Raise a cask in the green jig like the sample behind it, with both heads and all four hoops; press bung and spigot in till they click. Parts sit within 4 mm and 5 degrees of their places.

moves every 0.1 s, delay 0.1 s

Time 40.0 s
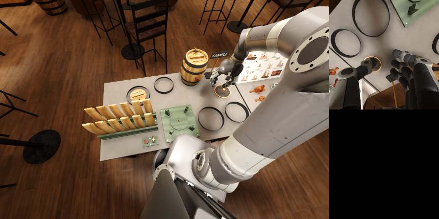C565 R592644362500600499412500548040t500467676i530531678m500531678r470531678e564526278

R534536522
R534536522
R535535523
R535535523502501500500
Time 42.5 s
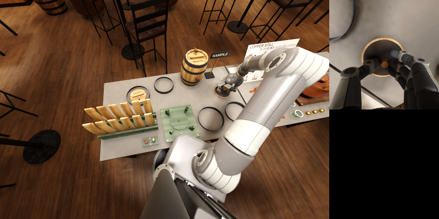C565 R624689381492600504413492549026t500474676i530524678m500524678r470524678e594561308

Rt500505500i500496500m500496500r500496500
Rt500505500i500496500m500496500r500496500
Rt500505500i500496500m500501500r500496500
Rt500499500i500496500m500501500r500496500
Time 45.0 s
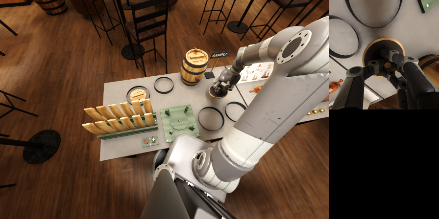C565 R599663363500600501413500549014t500488674i530498674m500525679r470498674e572533289

R452486467
R451493466
R450497466
R449499465t500512495m500477492
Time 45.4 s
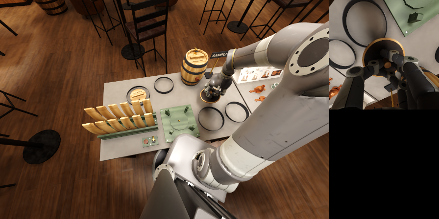C565 R578656349500600501413500549014t500488674i530498674m500525679r470498674e561524275

R449500465
R450500465
R450500465
R450500465
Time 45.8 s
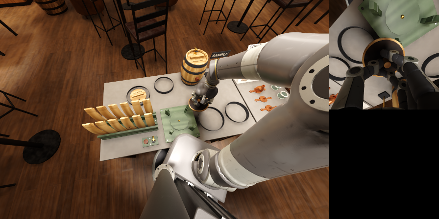C565 R556656333500600501413500549014t500487674i530498674m500524679r470498674e553519261

R451501466
R457507470500499502500
R464515475501500503500
R476524483501500504500
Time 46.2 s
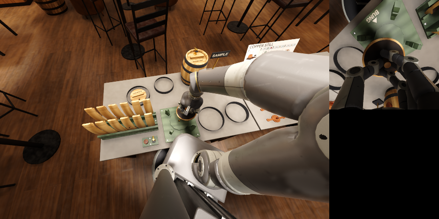C565 R535658319500600501413499549014t500487674i530498674m500524679r470498674e548517251

R486528491501500505500
R494520498501500504500
R499508500
Rm500477491
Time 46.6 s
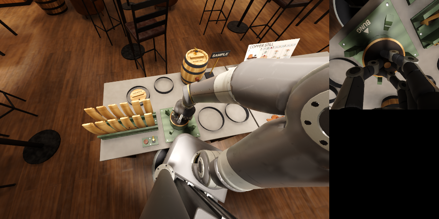C565 R527668313495600503413494549014t500487674i530498674m500524679r470498674e547518256

R500499500500500501500
R500499501
hold
hold
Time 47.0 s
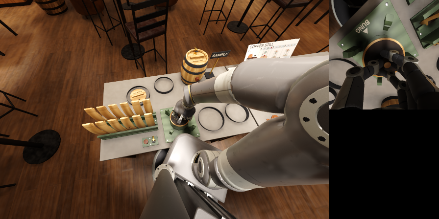C565 R528668313494600503413493549014t500487674i530498674m500524679r470498674e548518257

R501500501 B499500500
R502500503 B497500500
R502499504 B495500500
R503499505 B494500500
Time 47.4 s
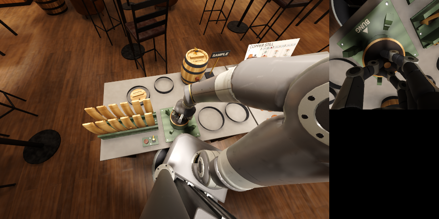C565 R528668314494600503413493549014t500487674i530498674m500524679r470498674e548518258

R504500507 B492500500
R505500509t500512496m500476491 B490500500
R505499510 B489500500
R505499510 B488500500
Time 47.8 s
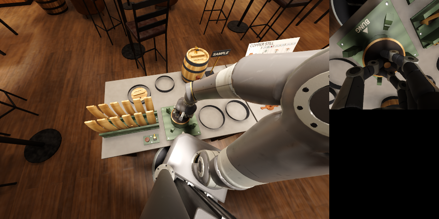C565 R530668318494600503413493549014t500487675i530498674m500524679r470498674e549519260

R506500511 B486500500
R507500513t500514494i500499500m500476491r500499500 B485500499
R507499513 B485500499
R508499514 B485500500
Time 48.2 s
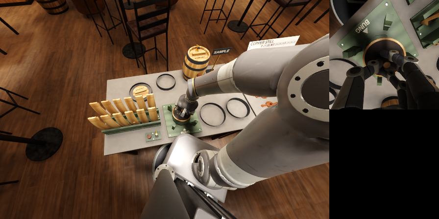C565 R533668323494600503413493549014t500486676i530498674m500523679r470498674e550520264

R508500514 B484500500
R507500513 B484500500
R507499513 B484500500
R507499513 B485500500
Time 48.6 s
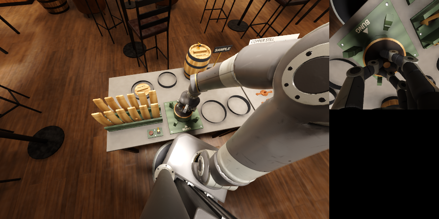C565 R536668329494600503413493549014t500486676i530497674m500523679r470497674e551521269

R507500512 B486500500
R506500512 B487500500
R506499511 B487500500
R505499509 B488500500
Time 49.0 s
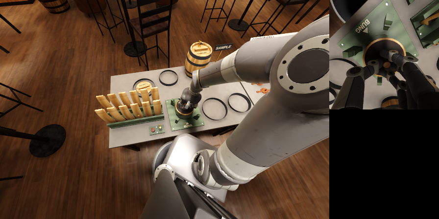C565 R539668335494600503413493549014t500486676i530497674m500523679r470497674e553522272

R504499508 B490500500
R504500507 B492500500
R503500506 B494500500
R502499504i500499500m500475490r500499500 B496500500
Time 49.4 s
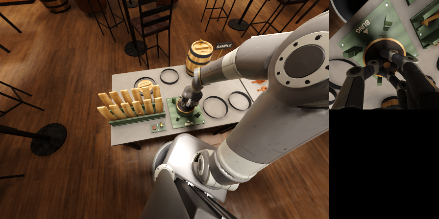C565 R541668338494600503413493549014t500486676i530497674m500523679r470497674e553523274

B497500500
R501500501
hold
hold
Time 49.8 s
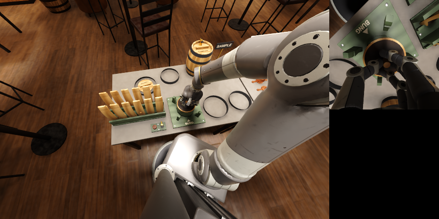C565 R541668339494600503413493549014t500486676i530497674m500523679r470497674e554523275

hold
R500500499
R501504499501500501500
R503509498502500502500
R504517496502500503500
